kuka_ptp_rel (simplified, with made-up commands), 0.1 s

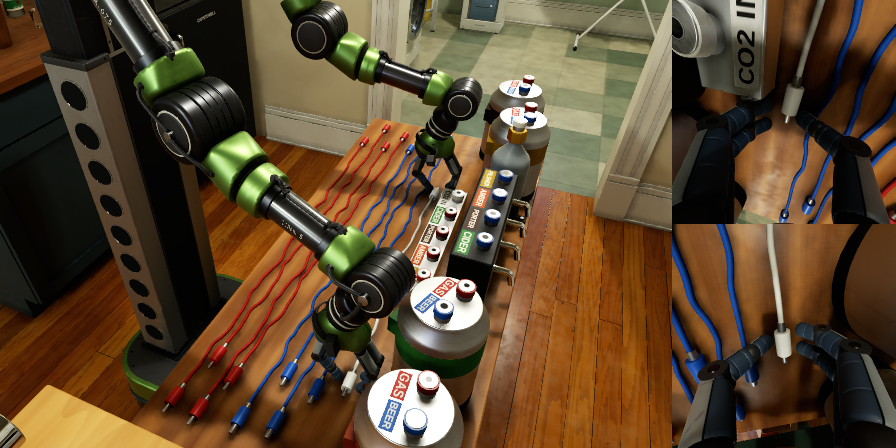R joints 12 32 40 -8 -103 -14, 579 -336 20, 14 0 -99, 99 4 14, 25, tips 0 -21 145, 12 21 147, -12 21 147. L joints 3 23 55 0 -107 1, 570 245 21, 20 1 -98, -98 -6 -20, 25, tips 0 22 145, 12 -20 146, -12 -20 146. Torso joints 746. Base. Camera 760 -804 747, -31 71 -63, 92 40 0

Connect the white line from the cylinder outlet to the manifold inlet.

R: PTP_REL {A1 -0.01, A2 0.04, A3 -0.07, A4 0.00, A5 0.02, A6 0.01}
R: GRIP(25.9)
L: PTP_REL {A1 0.00, A2 0.03, A3 -0.06, A4 0.00, A5 0.01, A6 0.00}
L: GRIP(25.9)
